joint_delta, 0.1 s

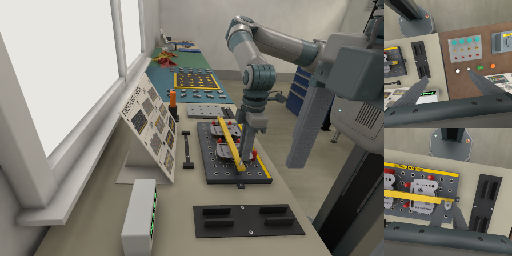R joints 105 10 -106 104 -77 74 -90, 510 46 88, -3 -1 -100, 0 100 -1, 23. L joints 123 58 -101 92 108 -107 35, 570 432 312, 0 0 -100, 0 100 0, 128. Torso joints 688. Base. Camera 746 581 485, -9 -87 -49, -100 7 6

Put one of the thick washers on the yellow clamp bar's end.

R496497496503483490510478 L500500500500500500501500 B500500500
